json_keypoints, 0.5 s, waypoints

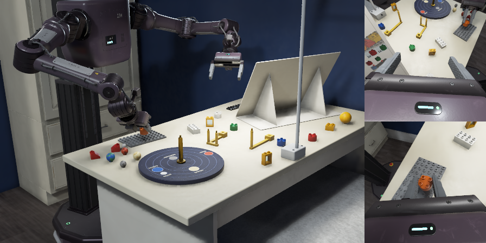R 407 -204 51, -12 76 -64, 99 16 0, 30. L 556 186 183, 21 -79 -57, -97 -26 0, 110. Base. Camera 1375 -1514 604, -49 81 -31, 86 51 -3
{"right": {"points": [421.2, -295.6, 127.6, 382.2, -208.1, 51.1, 432.0, -200.3, 51.3]}, "left": {"points": [530.5, 280.8, 251.5, 493.2, 169.2, 182.4, 618.8, 202.6, 182.8]}, "base": [0.0, 0.0, 0.000]}

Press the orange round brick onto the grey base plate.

{"right": {"points": [422.5, -293.8, 126.9, 398.6, -203.9, 50.5, 418.3, -200.8, 50.6]}, "left": {"points": [530.6, 281.7, 251.2, 493.3, 170.1, 182.2, 618.9, 203.6, 182.5]}, "base": [0.7, -0.7, 0.000]}
